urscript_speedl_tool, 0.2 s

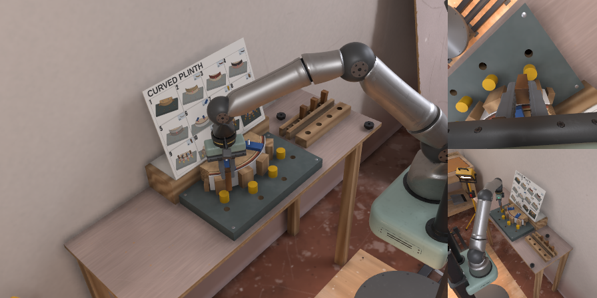R -59 957 1077, 1 100 0, -98 1 -18, 17. Base. Camera 1958, -5 63 78, 100 7 0

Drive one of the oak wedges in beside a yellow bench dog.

speedl(in_tool([-0.066, 0.057, 0.025, 0.00, 0.00, 0.07]), a=5)
rq_move(252)
set_base([0.000, 0.000, 0.00])
